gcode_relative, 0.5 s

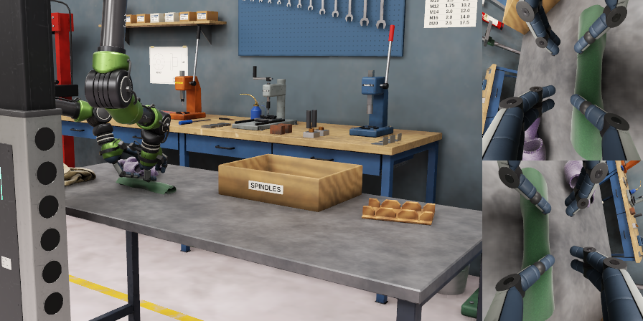R 376 -40 57, 64 41 -65, 72 -1 70, 23, tips 0 -21 145, 12 19 146, -12 19 147. L 378 50 56, 62 -44 -65, -72 1 -69, 23, tips 0 20 145, 12 -19 147, -12 -19 147. Base. Camera -1076 -1496 458, 79 59 -17, 60 -80 0

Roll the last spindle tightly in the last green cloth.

T1 G91 G1 X8.3 Y0.0 Z-5.9 A0.0 B0.0 C0.0 S23.1
T2 G91 G1 X9.1 Y-0.2 Z-5.3 A0.0 B0.0 C0.0 S23.2
